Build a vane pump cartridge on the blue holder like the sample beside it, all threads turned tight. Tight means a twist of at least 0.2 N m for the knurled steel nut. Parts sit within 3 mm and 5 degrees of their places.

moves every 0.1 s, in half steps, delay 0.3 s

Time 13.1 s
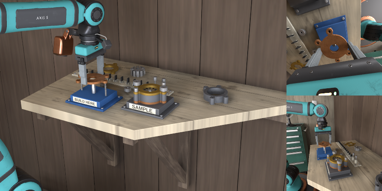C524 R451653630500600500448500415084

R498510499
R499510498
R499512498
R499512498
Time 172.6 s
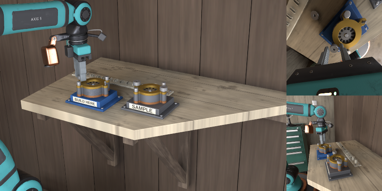C524 R440654636500600500547500412034

hold
R500498500500524500500
R500498500500566500500
R500498500500606500500
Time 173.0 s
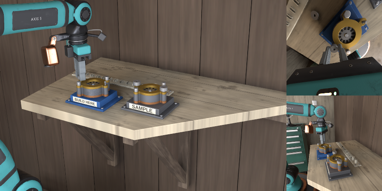C524 R440654636500600500547500412025

R501498498500628500500
R501498498500634500500
R501498498500636500500
R499498498500636500500
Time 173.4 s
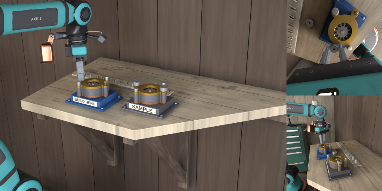C524 R440654636500600500510500400025

R499498498500636500500
R499498498500636500500
R499498498500636500500
R499498496500636500500
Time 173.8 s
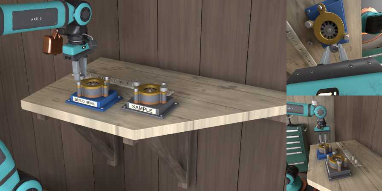C524 R440654637500600500436500423025

R499498496500636500500
R499498496500636500500
R497498495500636500500
R497498495500636500500
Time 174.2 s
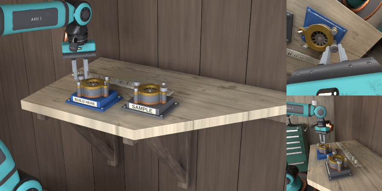C524 R440654637500600500400500492025

R497498497500636500500
R497498497500636500500
R497498497499636502500
R497498497499636502500
